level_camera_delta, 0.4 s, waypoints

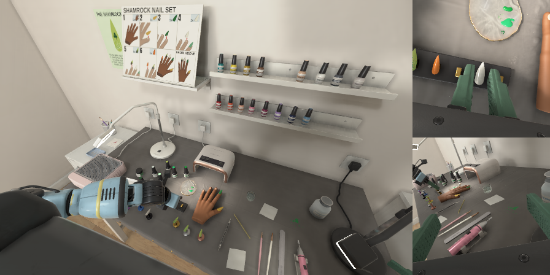R 464 530 86, -59 7 80, 81 9 59, 110. L -138 644 381, 19 89 42, 91 0 -41, 18. Base. Head 19 38. Camera 692, 0 61 79, 100 0 0

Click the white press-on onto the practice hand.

R500500500 L504515508500500500500 B500500500 E500500
